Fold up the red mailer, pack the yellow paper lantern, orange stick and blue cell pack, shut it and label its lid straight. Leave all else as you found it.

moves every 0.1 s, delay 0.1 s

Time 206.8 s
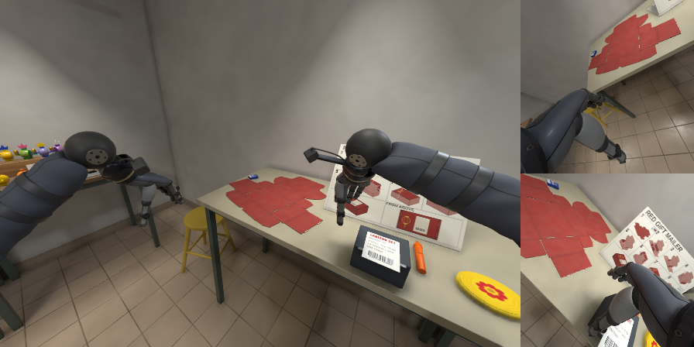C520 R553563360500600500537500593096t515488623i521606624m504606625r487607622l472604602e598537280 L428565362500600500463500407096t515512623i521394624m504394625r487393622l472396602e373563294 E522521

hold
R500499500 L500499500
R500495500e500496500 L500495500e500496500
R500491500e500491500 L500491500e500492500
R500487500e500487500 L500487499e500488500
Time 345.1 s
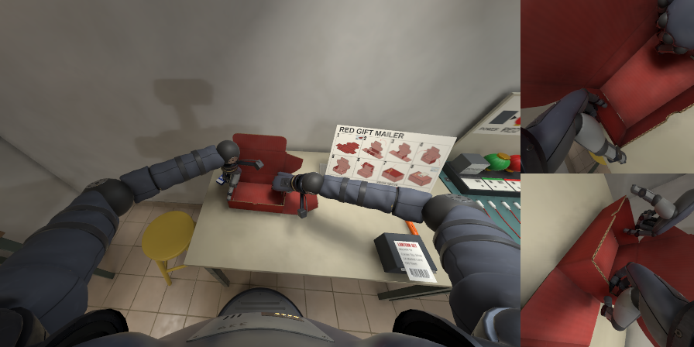C549 R522656367516586549403505524000t515536606i520550606m506546560r490543556l478542551e601587301 L469646358480589459489457411065t515513623i516407627m507459571r490460566l479461560e409587312 E500550

Li498495499m498496505
hold
Li497494498m498495505
L497526491m499495506
L497528490i496494498
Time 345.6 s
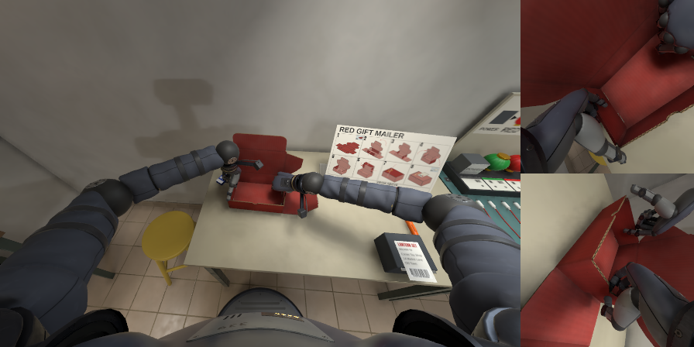C549 R522656367516586549403505524000t515536606i520550606m506546560r490543556l478542551e601587301 L469646358480589460489457410065t515513623i517406626m506459571r490460566l479461560e408587312 E500550

L497529490i496494498m499494507
hold
hold
Lm498493507
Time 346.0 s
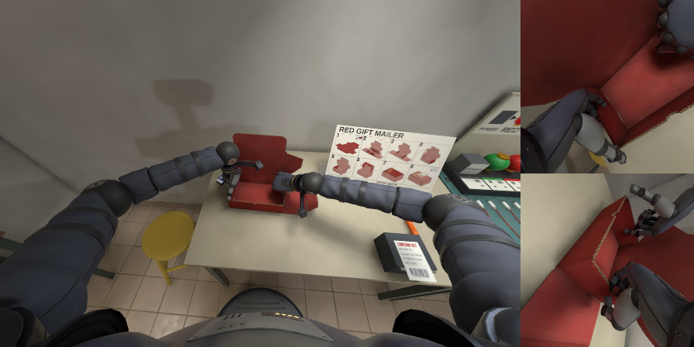C549 R522656367516586549403505524000t515536606i520550606m506546561r490543556l478542551e601587301 L469646358480590461489458410066t515513623i516404626m507459572r490460566l479461560e408587312 E500550

Li496497499
Lm498492508
Li496498499
Lm499492508
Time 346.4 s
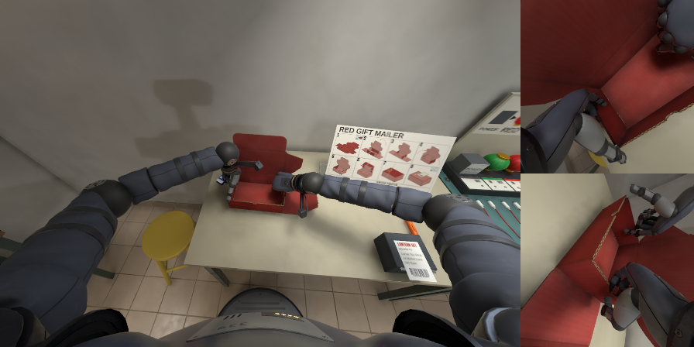C549 R522656367516586549403505524000t515536606i520550606m506546561r490543556l478542551e601587301 L469646358480590461489459410067t515513623i516403626m506458573r490460566l479461560e408587312 E500550

Li496499499m499491508
hold
Li496500500m498491508
Li496501500m498491509
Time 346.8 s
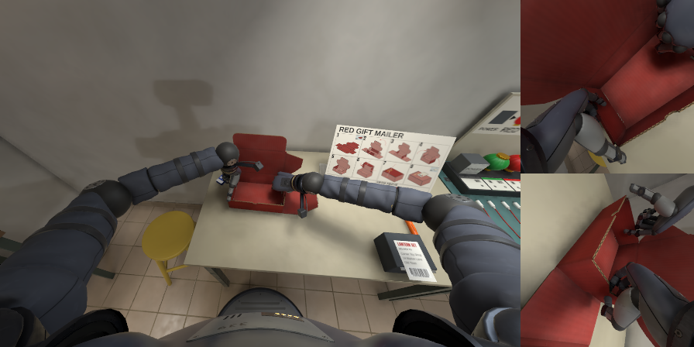C549 R522656367516586549403505524000t515536606i520550606m506546561r490543556l478542551e601587301 L469646358480590462489459409068t515513623i516402625m507457573r490460566l479461560e408587312 E500550

Li496502500
hold
Li496503500
Li495503500m499491509
Li495504500
Lm499490509
hold
Li495505500
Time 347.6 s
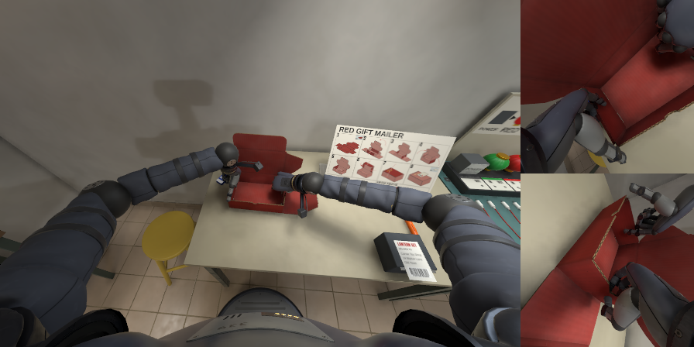C549 R522656368517586549403505524000t515536606i520550606m506546561r490543556l478542551e601587301 L469646358481590462489460409068t515513623i516402625m506457574r490460566l479461560e407587311 E500550

Rt506520488i504484486
Li496506501
hold
Li496507501
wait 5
L497523496487500501500e508502502
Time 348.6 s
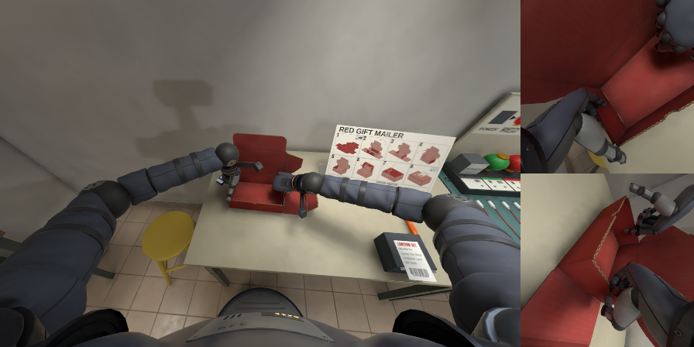C549 R522656367516586549403505524000t515536606i519550606m506546561r490543556l478542551e601587301 L469646358481591462489460409068t515513623i516403626m506457574r490460566l479461560e407587311 E500550

L497517498487499499500
R501505504 L497512500488498498500
R501503505500500500500 L498508501490498497500
R501502505 L498508502m499492508
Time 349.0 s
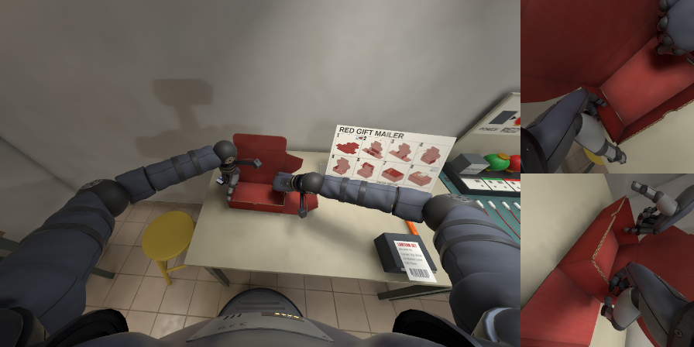C549 R522656367516586548403505524000t515536606i519550606m506546561r490543556l478542551e601587300 L469645356485589457490456411069t515513623i515404626m506454576r490460566l479461560e407586311 E500550

Li497504500
Li498503500m500495505
Li498502500m500496504
R500503503 Lm500497503
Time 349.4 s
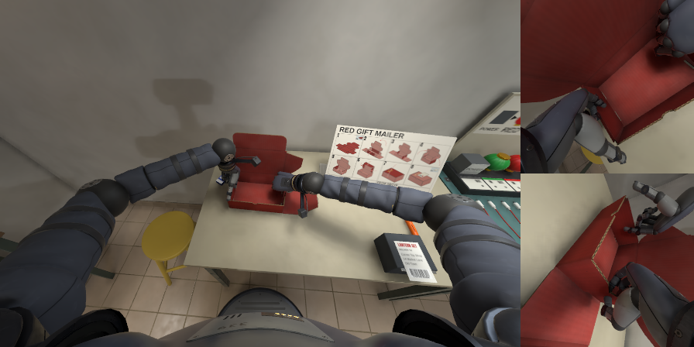C549 R522656367516586549403505524000t515536606i519550606m506545561r490543556l478542551e601587300 L469645356486588455489454412068t515513623i513406626m505453579r490460566l479461560e407586310 E500550

Li499502500
Li500501500m500498502
hold
Lm500498501
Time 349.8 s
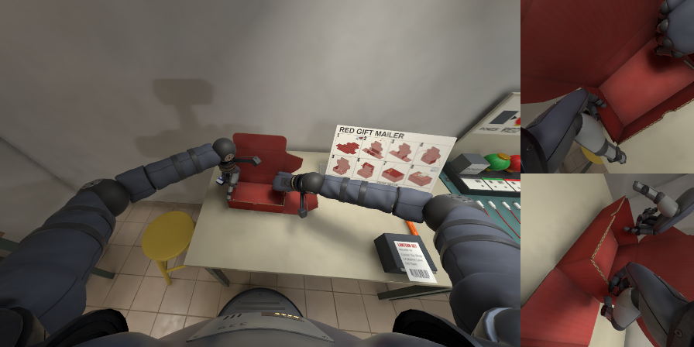C549 R522656367516586549403505524000t515536606i519550606m506545561r490543556l478542551e601587300 L469645356486588455489453412068t515513623i514406626m505453578r490460566l479461560e407586310 E500550

Lm500499501
Li501500500m500499501
Lm500499501
Lm500499500
